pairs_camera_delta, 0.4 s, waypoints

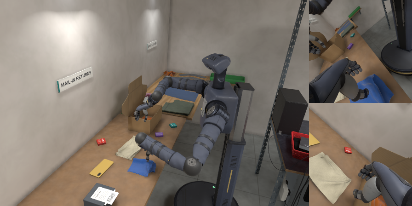R -97 119 1605, -5 91 41, -97 -14 21, 40, tips 15 19 124, 21 75 125, 4 74 125, -12 75 121, -27 76 110. L -30 335 1396, -3 90 42, -30 40 -87, 54, tips 15 -12 124, 21 -82 125, 4 -82 125, -12 -82 121, -28 -85 109. Base. Camera 1742, 3 -91 -41

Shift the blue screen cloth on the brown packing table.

R: position x=+0 y=+0 z=+0 grip=+1 thumb thumb_x=+0 thumb_y=+0 thumb_z=+0 index index_x=+0 index_y=+0 index_z=+0 middle middle_x=+0 middle_y=+0 middle_z=+0 ring ring_x=+0 ring_y=+0 ring_z=+0 little little_x=+0 little_y=+0 little_z=+0 | L: position x=+9 y=+2 z=-4 rotation rx=+0.0 ry=+0.1 rz=-0.1 grip=+1 thumb thumb_x=+0 thumb_y=+1 thumb_z=+0 index index_x=+0 index_y=+0 index_z=+0 middle middle_x=+0 middle_y=+0 middle_z=+0 ring ring_x=+0 ring_y=+0 ring_z=+0 little little_x=+0 little_y=+0 little_z=+0 | base forward=+0 left=+0 turn_left=+0.0
